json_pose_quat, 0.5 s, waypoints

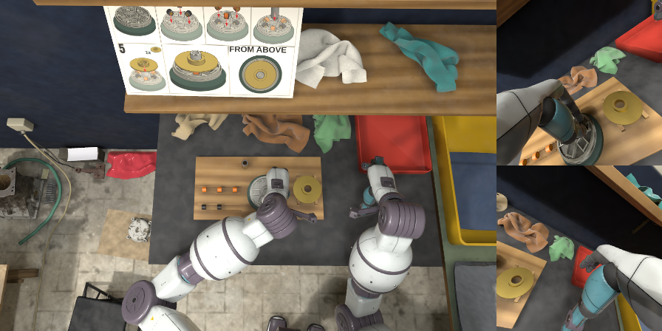R 639 11 169, 0 0 -100, 100 0 0, 119, tips 21 -14 152, 30 130 154, 6 130 155. L 602 267 81, 0 0 -100, -98 -19 0, 1, tips 22 -42 153, 25 -71 155, 9 -56 78. Base. Camera 369 321 1209, 25 5 -97, 19 -98 0
{"right": {"position": [0.639, 0.011, 0.169], "rotation": [0.000, 0.707, 0.707, 0.000], "gripper": 0.119, "thumb": [0.021, -0.014, 0.152], "index": [0.030, 0.130, 0.154], "middle": [0.006, 0.130, 0.155]}, "left": {"position": [0.602, 0.267, 0.081], "rotation": [0.001, 0.772, -0.636, -0.001], "gripper": 0.001, "thumb": [0.022, -0.042, 0.153], "index": [0.025, -0.071, 0.155], "middle": [0.009, -0.056, 0.078]}, "base": [0.000, 0.000, 0.000]}

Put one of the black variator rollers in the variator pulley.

{"left": {"position": [0.600, 0.268, 0.079], "rotation": [0.001, 0.793, -0.609, -0.001], "gripper": 0.000, "thumb": [0.023, -0.051, 0.151], "index": [0.025, -0.063, 0.153], "middle": [0.009, -0.056, 0.079]}}
